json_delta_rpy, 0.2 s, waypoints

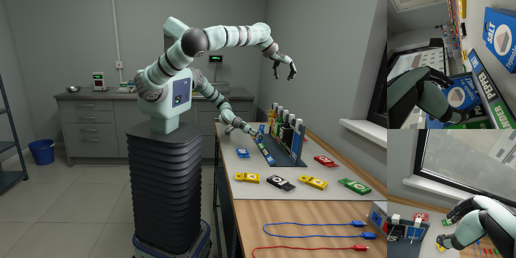R 566 12 431, 2 34 -94, 100 0 2, 34, tips 12 16 104, 18 63 105, 3 63 105. L 465 157 96, 78 34 -53, -53 80 -28, 51, tips 13 -8 105, 18 -71 106, 3 -72 105. Base. Camera 650 -1030 538, -41 85 -33, 90 43 0

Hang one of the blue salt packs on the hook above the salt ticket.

{"right": {"position": {"x": -0.2, "y": -0.2, "z": 0.1}, "rotation": {"roll": 0.1, "pitch": -0.1, "yaw": 0.0}, "thumb": {"thumb_x": 0.1, "thumb_y": -0.3, "thumb_z": 0.0}, "index": {"index_x": -0.1, "index_y": -0.4, "index_z": 0.0}, "middle": {"middle_x": 0.0, "middle_y": 0.1, "middle_z": 0.0}}, "left": {"position": {"x": 23.4, "y": -43.0, "z": 8.8}, "rotation": {"roll": 7.8, "pitch": -3.0, "yaw": -3.2}, "grip": 0.45, "thumb": {"thumb_x": 0.3, "thumb_y": -11.3, "thumb_z": -0.5}, "index": {"index_x": -0.1, "index_y": 6.4, "index_z": -0.1}, "middle": {"middle_x": 0.1, "middle_y": 5.0, "middle_z": -0.7}}, "base": {"forward": 0.1, "left": -0.1, "turn_left": 0.0}}
